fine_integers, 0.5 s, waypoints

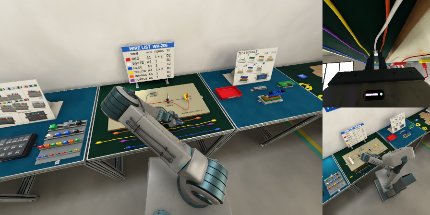R 449 21 871, 16 -73 -67, 98 21 0, 12. Base. Camera -1 152 1604, 62 2 -78, 3 -100 0
44905,2143,87073,15079,18706,-6746,1158,0,0,0

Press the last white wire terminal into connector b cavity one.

44913,2041,87999,15542,18728,-6318,588,1,1,2
